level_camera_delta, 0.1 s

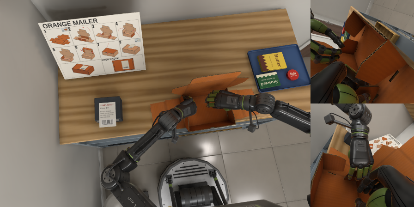R 269 931 222, -28 95 11, -93 -30 20, 14, tips 16 37 122, 21 62 124, 4 69 125, -12 70 122, -28 72 109. L 151 987 237, -6 85 52, -99 3 -16, 0, tips 18 -40 124, 27 -52 126, 4 -51 124, -12 -50 121, -28 -49 109. Base. Camera 1026, 1 97 24, 100 -1 0

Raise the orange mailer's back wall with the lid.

R500500500500500500486t502516494i500492497m500495498r500500500l500499500 L500503499499500500500t501475489i492516493m501505497r500502499l501501500 B500500500
